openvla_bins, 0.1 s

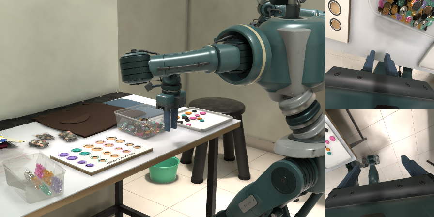R 416 -203 2024, -1 96 29, 78 -17 60, 110. L 28 62 1686, -1 96 29, 61 -22 76, 27. Base. Camera 602, 1 -96 -29

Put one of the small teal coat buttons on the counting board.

128 128 128 128 128 128 255 139 124 142 128 129 130 62 128 128 128
